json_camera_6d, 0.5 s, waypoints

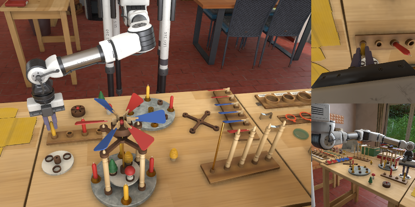R -375 81 929, -4 81 59, 92 -19 33, 13. Base. Camera 703, 5 -80 -59
{"arm": {"position": [-0.375, 0.081, 0.929], "rotation": [-0.381, -0.559, 0.736, 0.924, -0.193, 0.331], "gripper": 0.013}, "base": [0.000, 0.000, 0.000]}

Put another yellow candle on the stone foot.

{"arm": {"position": [-0.358, 0.050, 0.923], "rotation": [-0.381, -0.560, 0.736, 0.924, -0.193, 0.331], "gripper": 0.009}, "base": [0.000, 0.000, 0.000]}
